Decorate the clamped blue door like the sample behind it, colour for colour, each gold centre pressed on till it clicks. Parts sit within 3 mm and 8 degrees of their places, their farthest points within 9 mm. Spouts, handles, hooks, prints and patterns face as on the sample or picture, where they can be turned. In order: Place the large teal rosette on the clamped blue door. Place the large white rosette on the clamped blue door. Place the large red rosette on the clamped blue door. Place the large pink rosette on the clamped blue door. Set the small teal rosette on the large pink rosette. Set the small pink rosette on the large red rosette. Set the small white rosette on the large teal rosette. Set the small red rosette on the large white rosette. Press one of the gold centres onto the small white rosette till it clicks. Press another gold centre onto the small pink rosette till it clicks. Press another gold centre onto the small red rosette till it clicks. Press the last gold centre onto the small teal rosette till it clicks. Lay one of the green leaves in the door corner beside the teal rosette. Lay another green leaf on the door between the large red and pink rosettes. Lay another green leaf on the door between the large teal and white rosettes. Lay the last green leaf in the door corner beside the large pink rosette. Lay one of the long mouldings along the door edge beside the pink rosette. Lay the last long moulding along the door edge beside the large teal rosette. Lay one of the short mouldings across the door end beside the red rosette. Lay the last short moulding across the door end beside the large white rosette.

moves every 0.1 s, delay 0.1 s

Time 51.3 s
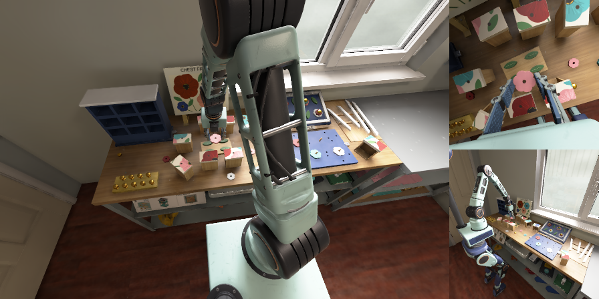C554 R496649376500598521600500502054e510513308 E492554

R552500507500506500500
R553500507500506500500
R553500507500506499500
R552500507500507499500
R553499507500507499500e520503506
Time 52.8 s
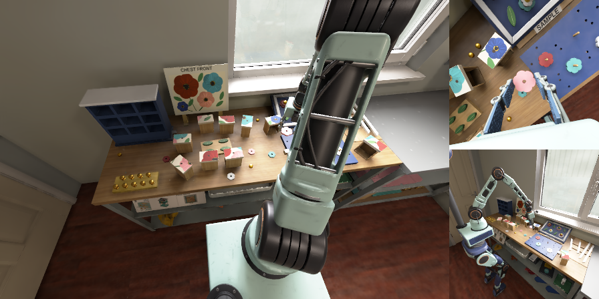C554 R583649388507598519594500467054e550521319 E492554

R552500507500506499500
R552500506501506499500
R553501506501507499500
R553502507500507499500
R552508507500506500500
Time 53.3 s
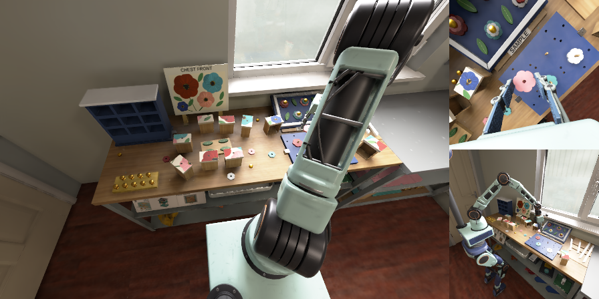C554 R612649392509598518589500455054e563531324 E492554

R548515506501505500500
R540526505501505499500
R528534504501504499500
R514532503
R504523501
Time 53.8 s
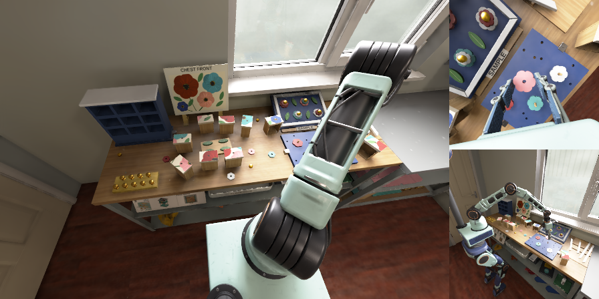C554 R633662395510598517585500448054e575547329 E492554

R500513500
R499506500
hold
hold
hold
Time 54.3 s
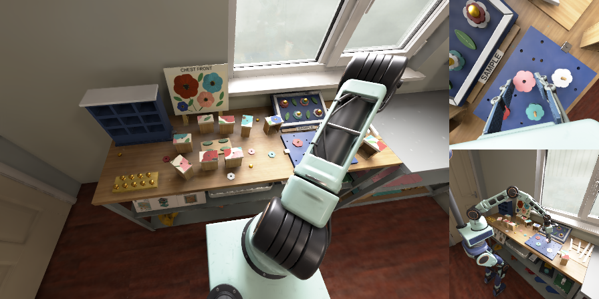C554 R634667395511598518585500448054e576549330 E492554

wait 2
R500501500
R501503499
R501505499
R500505500
R500505500
R500505500
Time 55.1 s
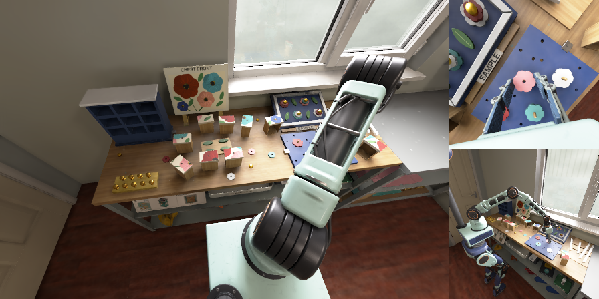C554 R634669395511598518585500448054e576550330 E492554

R500506500
R500506500
R500506500
R500505500
R500505500
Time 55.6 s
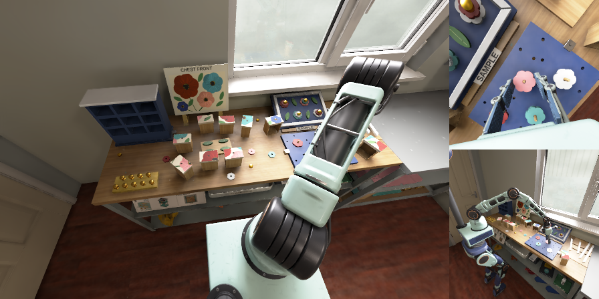C554 R634672395511598518585500448054e577552331 E492554

R500505500
R500506500
R500506500
R500505500
R499504500
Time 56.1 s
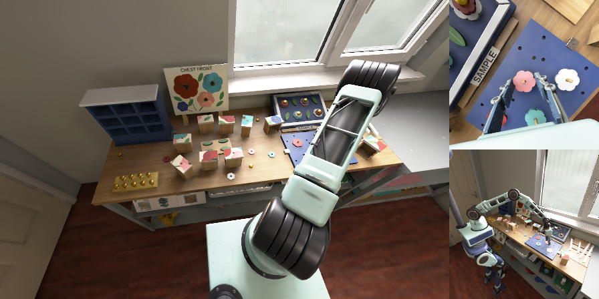C554 R634675395511598518585500448054e578554332 E492554

hold
hold
R500501500
R500500500499500500510
R500500500499500500508
R500500500500500500500
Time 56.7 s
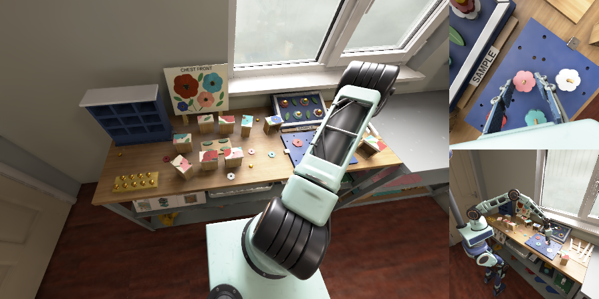C554 R634676395511598517585500448061e577554332 E492554

hold
R501498500
R499490500
R496480499
R482474495499500500500
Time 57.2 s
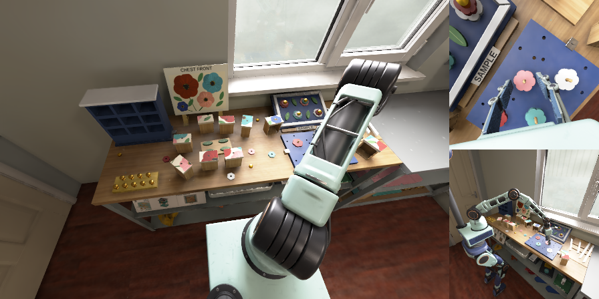C554 R633671395511598518585500448062e576551331 E492554

R468476490498500501497
R457483487
R452490485498500501500
R449494486498500502500
R450495486498500502497
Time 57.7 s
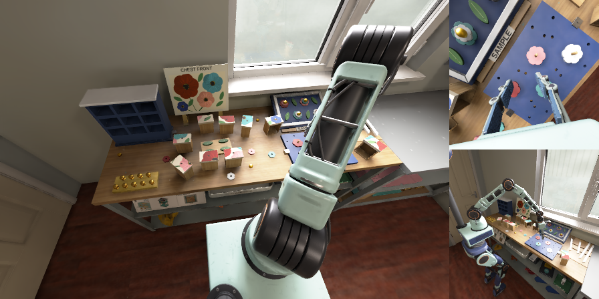C554 R610663388510598515585500448059e562534327 E492554

R450496485497500502500
R450496485497500502500
R451496486
R451498485498500502497
R450503485497500502500
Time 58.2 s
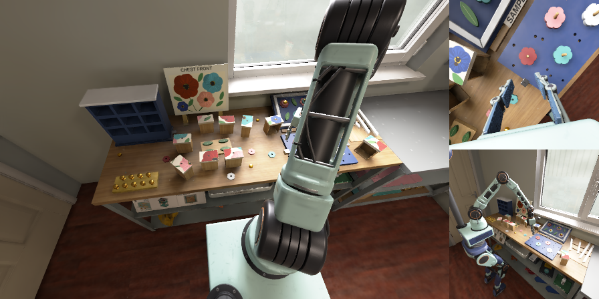C554 R583661379507599512585500448053e547524323 E492554

R453509486
R460521489498500501500
R471530492498500501500
R484530495
R494522498
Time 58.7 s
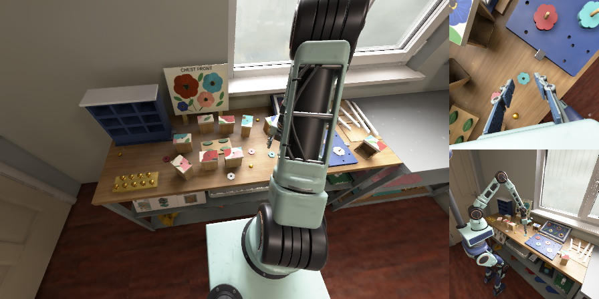C554 R564672373506599509585499448053e539527328 E492554

R500512499500500501500
R501505501
hold
hold
R500500500
hold
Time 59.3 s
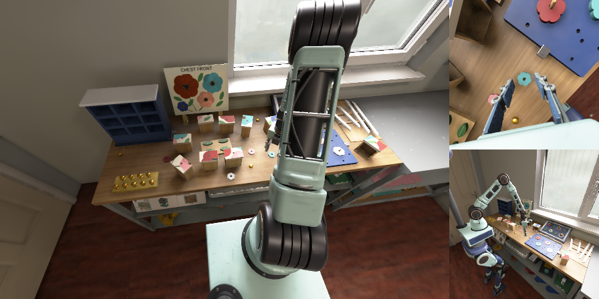C554 R564675374506599509585500448053e541529330 E492554

hold
R500504500
R501509500
R501510501
R500508500
R500505500
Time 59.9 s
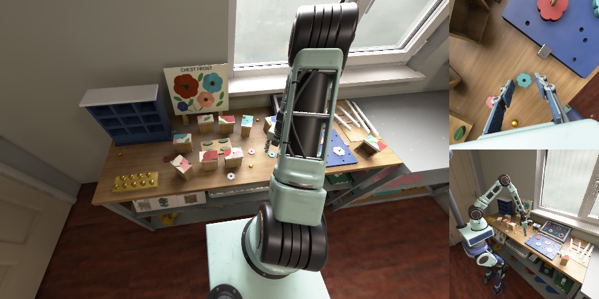C554 R564679374505599508585500448053e542531332 E492554

hold
R500501500
R500501500500500500478
hold
hold
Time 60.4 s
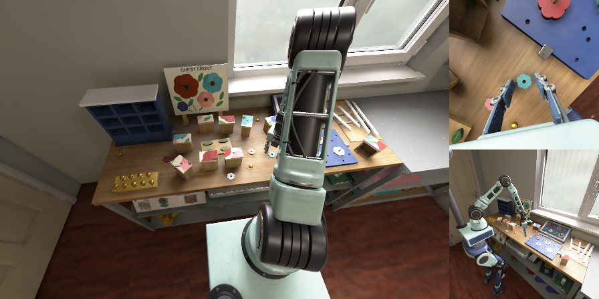C554 R564680374506599509585500448047e542532332 E492554

hold
hold
hold
R500500499500500500491
hold
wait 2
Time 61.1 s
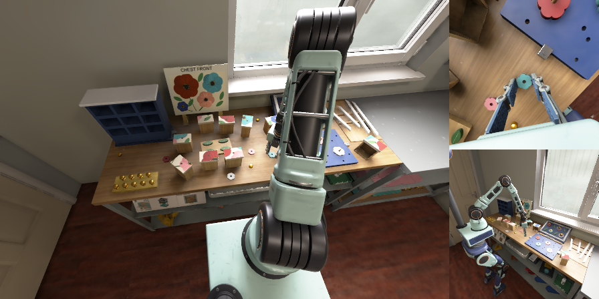C554 R564680373506599509585500448037e542532332 E492554

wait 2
R501489501
R504479502
R517473505500499500500
R532474509500497500500
R542480513500496500500
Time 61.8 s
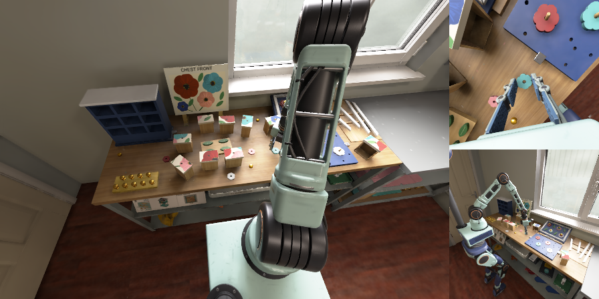C554 R572670376505599509586500449037e544527327 E492554

R547486515500496500500
R547489515500496500500
R548490514500496500500
R548490514500496499500
R549490515501496499500
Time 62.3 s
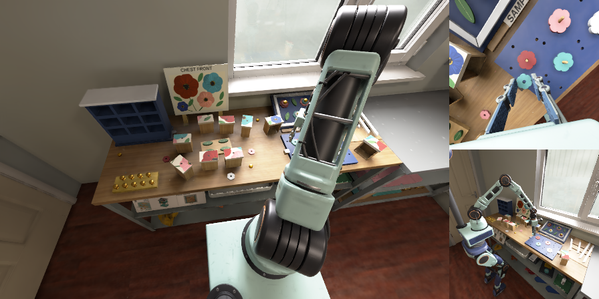C554 R598663384504600509590500456037e558531327 E492554

R549490515501496500500
R549490515500495500500
R548491515500495499500
R546494514501496499500
R543505513501497499500
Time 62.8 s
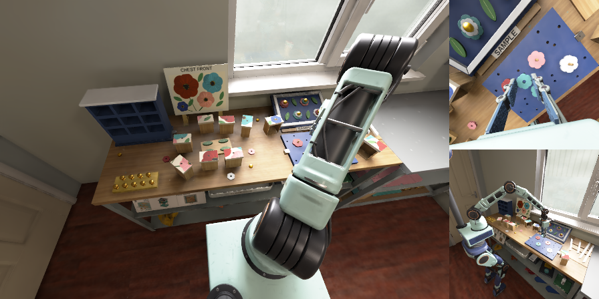C554 R624658392503600509593500464037e573543328 E492554

R536517511501497500500
R520522507
R506519502
R500511501
R499505501500500499500
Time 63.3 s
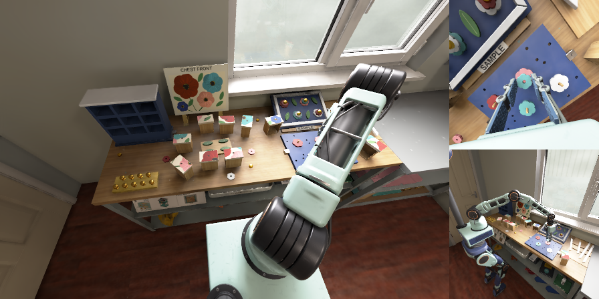C554 R634667395503599510594500467037e580555330 E492554

hold
R500500500
hold
R500500500
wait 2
R500501500
R501503499
R501505499
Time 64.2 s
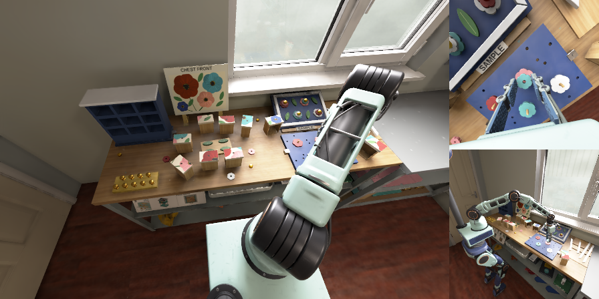C554 R634667395504599510594500467037e580556331 E492554

R500505500
R500506500
R500506500
R500506500
R500505500
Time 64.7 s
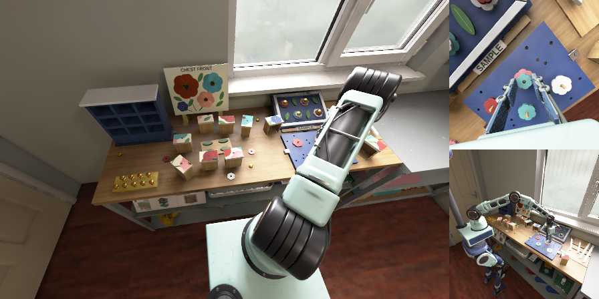C554 R634671395504599510594500467037e581558331 E492554

R500505500
R500505500
R500506500
R500505500
R500503500
